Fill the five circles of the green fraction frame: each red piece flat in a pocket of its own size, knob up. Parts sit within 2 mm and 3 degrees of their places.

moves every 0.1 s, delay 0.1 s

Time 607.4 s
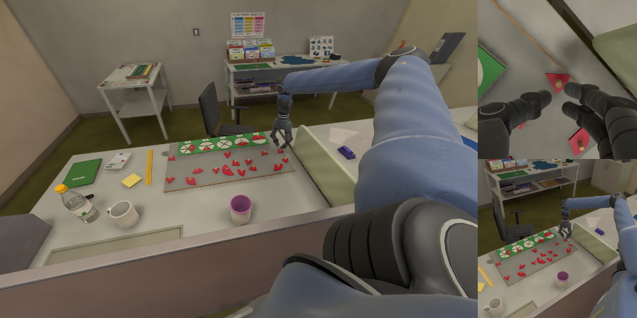C542 R565659467506600496579493439015t500481676i515518678m485518678e617532386 E466542

hold
hold
hold
hold
hold
R499498499
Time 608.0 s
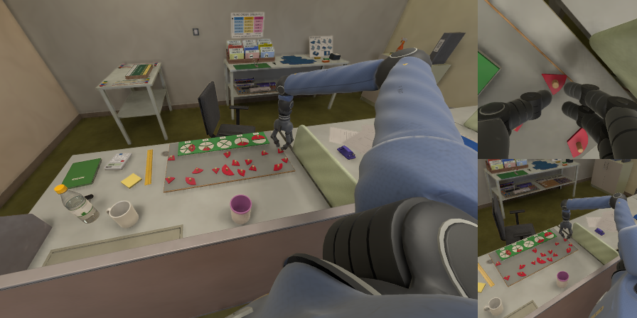C542 R566659467505600496579493439015t500481676i515518678m485518678e617532386 E466542

hold
hold
R500498499
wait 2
R500498499
hold
R500498499
R500499499
hold
R500498499
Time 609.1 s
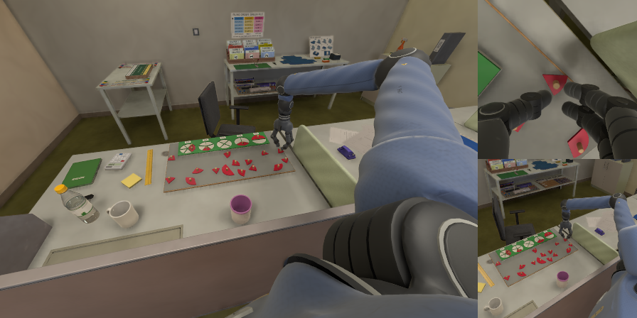C542 R566659467506600496579493439015t500481676i515518678m485518678e617532386 E466542

hold
hold
R500505499501500500500
R500511499e496512504
R500513499e498515503
R500511498t500503500i500496500m500496500e497512503
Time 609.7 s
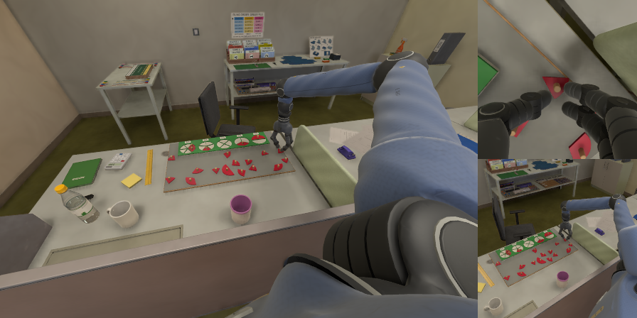C542 R566664468506600497579493439015t500481676i515518678m485518678e617536386 E466542

R500506498t500504500e498509502
R500502499t500504500i500496500m500495500
Rt500504500i500495500m500495500
Rt500504500m500495500
Rt500501500i500499500m500495500
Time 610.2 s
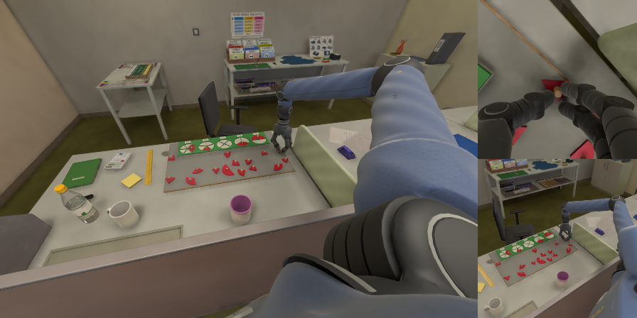C542 R566666468506600497579494439004t500486677i515513678m485511678e617537386 E466542

R500497498i500499500m500499500
R500493498t500503499i500497499m500499499
R498487499500501500500t500504498i500496498m500499499
R493478499500504500500i500495498
R485473498499507499500
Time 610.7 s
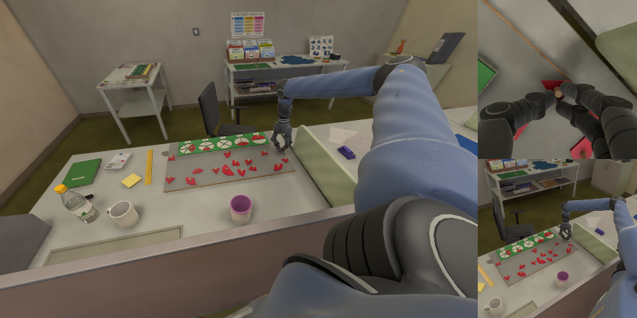C542 R565661468505600497577494436001t500487676i515513678m485509677e618536386 E466542

R471479499499509499500t500503499
R458490500499511499500
R452497500499511499500e462497519
R449498500499511499500
R449498499499512500500
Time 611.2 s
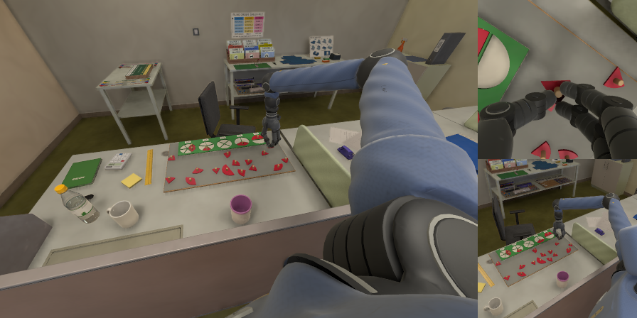C542 R540656468506600493561491421001t500487676i515513678m485508677e602533393 E466542

R449498499499512500500
R450498499499511500500
R449498499500511500500
R449498500500511500500e456504513
R449498499499511500500
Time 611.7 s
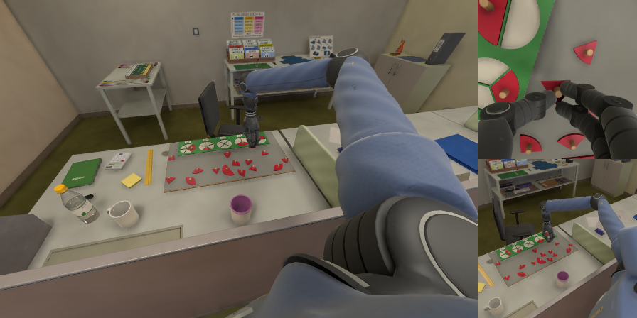C542 R514656468505599491544490411001t500487676i515513678m485508677e581534401 E466542

R449497499499512500500
R450498499499512500500e453499508
R449498500499511500500e449498507
R448497500500511500500e452504505
R449499499500512500500
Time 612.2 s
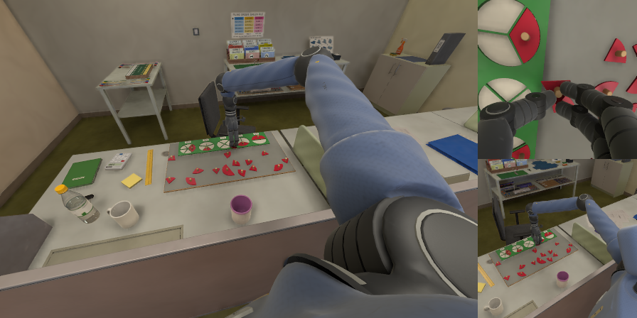C542 R483656469502599487521487403001t500487676i515513678m485508677e556534405 E466542

R450498500499512501500
R449498500499511501500e448504500
R449499499500511500500e446503498
R449497499500511500500e446511496
R449498499499512501500e446516494
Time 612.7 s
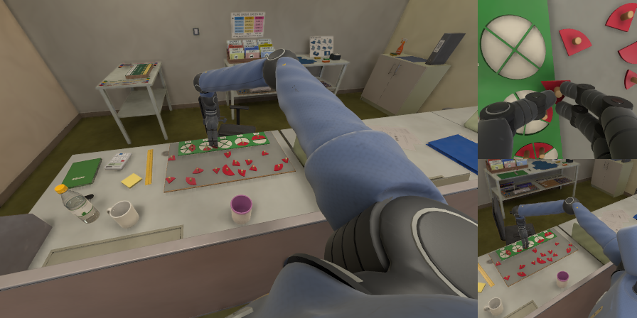C542 R458656469499599485501485401001t500487676i515513678m485508677e530537405 E466542

R449499500500512501500
R451499499500511500500
R450498498499511500500e436515485
R449498499500512501500e433516479
R450497500500512501500e431522474
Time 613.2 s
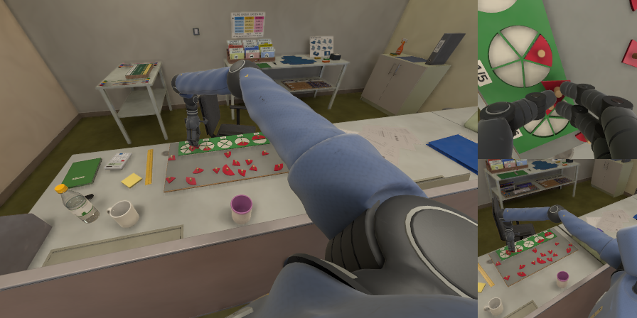C542 R429657470495598483479482404001t500487676i515513678m485508677e500544398 E466542

R454500498500511501500e433523470
R464504497500510500500e447524474
R476503499500510501500e465523480
R489510498500506501500e480524488
R498509498
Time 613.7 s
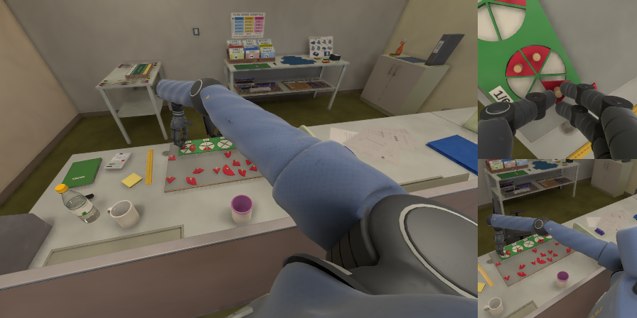C542 R412659470491598483462481409001t500487676i515513678m485508677e477553387 E466542

R502506497
hold
R501499496
hold
R502499496
